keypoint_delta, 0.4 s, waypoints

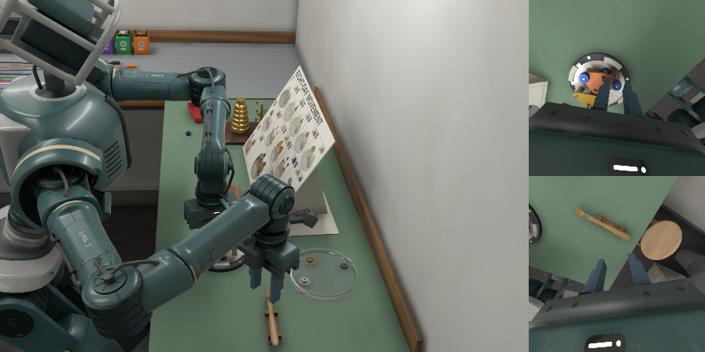R 43 794 833, 0 100 0, 70 0 -71, 40. L -72 880 1055, 0 100 0, -92 0 -40, 23. Base. Camera 935, 3 55 84, 100 -5 0

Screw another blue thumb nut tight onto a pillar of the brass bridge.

L499484501 B500500500
